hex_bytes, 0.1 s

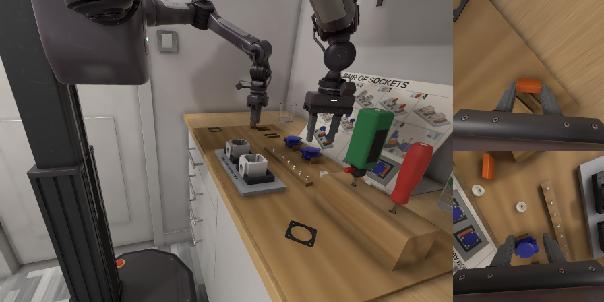R 271 207 583, 0 100 0, -100 0 -4, 49. L 138 279 948, 0 100 0, 48 0 88, 39. Base. Camera 317, 2 41 91, 100 -5 0

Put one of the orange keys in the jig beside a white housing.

86E79881E7FC7FD9E68E8800800800800800800BB7800800800
